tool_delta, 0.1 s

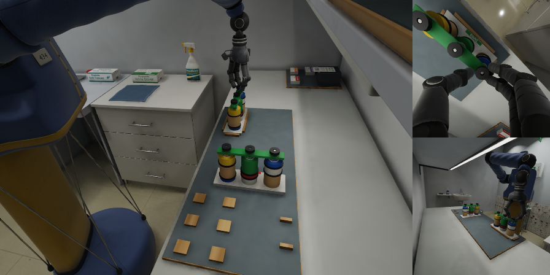R 117 431 1049, -1 100 -1, -40 0 91, 27, tips 0 -26 176, 15 24 178, -15 22 177. Camera 600, -5 56 83, 100 8 0

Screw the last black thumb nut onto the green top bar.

R498500499500499449499t500499500i500500500m500499500
